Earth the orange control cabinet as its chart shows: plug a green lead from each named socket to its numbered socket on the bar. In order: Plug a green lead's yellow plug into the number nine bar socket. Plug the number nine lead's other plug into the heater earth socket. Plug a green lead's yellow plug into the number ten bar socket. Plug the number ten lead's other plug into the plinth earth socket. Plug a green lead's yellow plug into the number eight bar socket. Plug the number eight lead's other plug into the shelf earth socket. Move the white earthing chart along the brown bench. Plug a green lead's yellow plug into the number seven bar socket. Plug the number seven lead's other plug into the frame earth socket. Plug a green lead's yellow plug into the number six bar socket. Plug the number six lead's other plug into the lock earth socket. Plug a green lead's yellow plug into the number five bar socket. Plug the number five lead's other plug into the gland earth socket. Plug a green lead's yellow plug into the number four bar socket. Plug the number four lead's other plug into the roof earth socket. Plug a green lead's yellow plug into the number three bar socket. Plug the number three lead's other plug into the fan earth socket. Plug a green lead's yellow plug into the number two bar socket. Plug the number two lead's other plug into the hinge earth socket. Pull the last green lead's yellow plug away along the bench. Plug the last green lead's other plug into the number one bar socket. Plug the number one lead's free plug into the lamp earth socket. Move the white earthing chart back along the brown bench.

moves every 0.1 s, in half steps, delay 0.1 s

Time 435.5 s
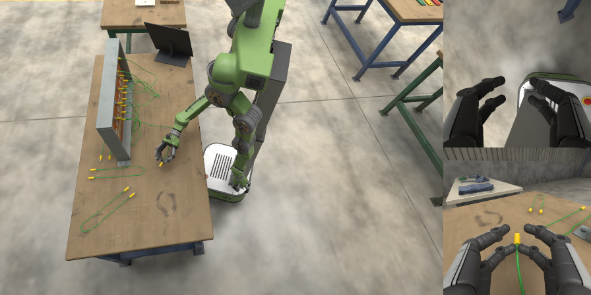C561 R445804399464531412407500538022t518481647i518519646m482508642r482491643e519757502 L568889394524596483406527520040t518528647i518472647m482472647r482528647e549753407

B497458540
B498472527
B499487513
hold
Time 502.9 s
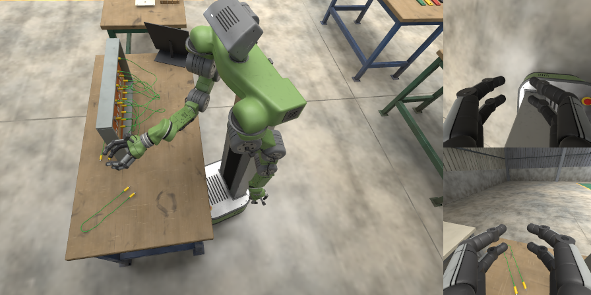C561 R405724349416530455453500588034t518475647i518525647m482525647r482475647e484735444 L591890375529596502415527455040t518528647i518472647m482472647r482528647e569753372

B514489551
R502498501 B512490544
B510492536
B507494528
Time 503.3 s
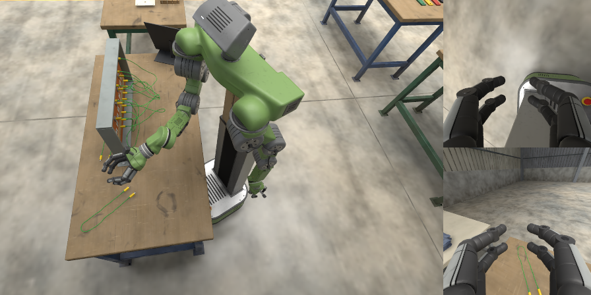C561 R408724336421530446444500583034t518475647i518525647m482525647r482475647e474735439 L590890384529596506421527446040t518528647i518472647m482472647r482528647e568753379

B505496520
B503498512
hold
hold
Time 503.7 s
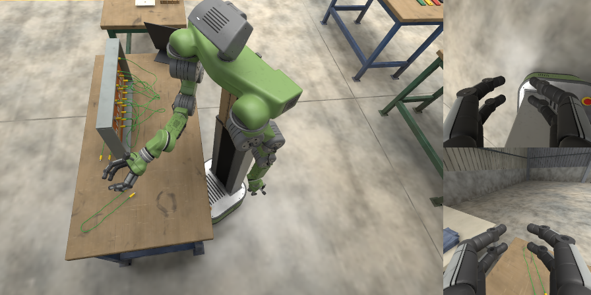C561 R410724332424530443440500580034t518475647i518525647m482525647r482475647e472735437 L589890387529596507423527442040t518528647i518472647m482472647r482528647e568753381

hold
hold
hold
R501512476502486497500
